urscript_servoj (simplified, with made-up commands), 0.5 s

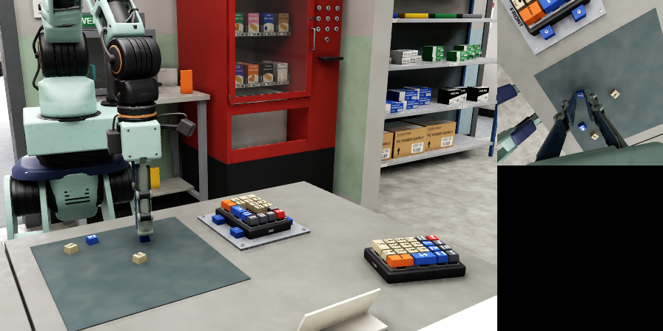R joints 1 36 12 106 -11 40 -68, 505 73 38, 0 0 -100, 100 -8 0, 22. Torso joints 371. Camera 1341 -91 385, -88 38 -28, 40 92 0
servoj([0.0112, 0.6221, 0.2063, 1.8496, -0.1852, 0.6903, -1.1903])
rq_move(214)
set_torso([0.371])

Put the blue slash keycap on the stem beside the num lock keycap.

servoj([0.0074, 0.6385, 0.2000, 1.8472, -0.1879, 0.6758, -1.1811])
